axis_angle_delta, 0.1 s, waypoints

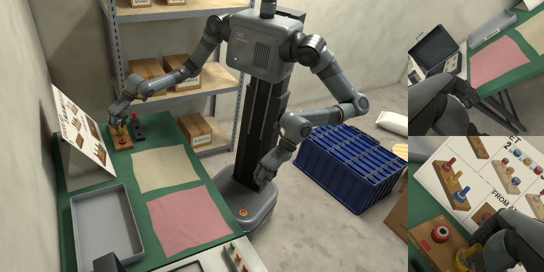R 563 -414 68, 8 1 -100, 97 -21 8, 11, tips 17 33 124, 25 63 125, 6 59 124, -13 42 57. L 449 310 130, 1 0 -100, -98 21 -1, 56, tips 17 -11 124, 27 -82 125, 6 -83 125, -13 -40 67. Base. Camera 1216 589 915, -63 -47 -62, -63 77 5

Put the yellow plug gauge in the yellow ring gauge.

right position: 0.0 0.0 2.0; gripper: 2.7; thumb: 0.0 -0.8 0.0; index: 0.1 0.7 0.0; middle: 0.0 0.9 0.0; ring: 0.0 -0.2 0.5
left position: -0.1 0.0 0.1; rotation: -0.09 0.18 0.98 0.7; gripper: 5.6; thumb: 0.0 0.0 0.0; index: 0.0 0.0 0.0; middle: 0.0 0.0 0.0; ring: 0.0 0.0 0.0
base: 0.0 0.0 0.0
